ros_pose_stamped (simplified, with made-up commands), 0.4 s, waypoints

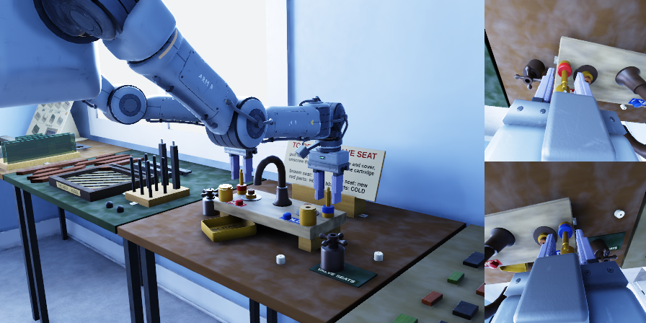R 660 -179 125, 0 0 -100, 0 -100 0, 42. L 661 140 125, 0 0 -100, 0 -100 0, 42. Base. Camera -304 -852 496, 68 70 -23, 71 -70 -4
right_pose: {position: {x: 0.6600, y: -0.1793, z: 0.1247}, orientation: {x: -1.000, y: 0.002, z: 0.000, w: 0.000}}
right_gripper: {position: 0.0421}
left_pose: {position: {x: 0.6614, y: 0.1401, z: 0.1251}, orientation: {x: -1.000, y: 0.001, z: -0.002, w: 0.000}}
left_gripper: {position: 0.0421}
base: {forward: 0.0000, left: 0.0000, turn_left: 0.000}

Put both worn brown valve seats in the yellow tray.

right_pose: {position: {x: 0.6541, y: -0.1578, z: 0.1676}, orientation: {x: -1.000, y: 0.002, z: -0.004, w: 0.002}}
right_gripper: {position: 0.0291}
left_pose: {position: {x: 0.6546, y: 0.1177, z: 0.1672}, orientation: {x: -1.000, y: 0.000, z: -0.001, w: 0.001}}
left_gripper: {position: 0.0321}
base: {forward: 0.0001, left: -0.0001, turn_left: 0.000}
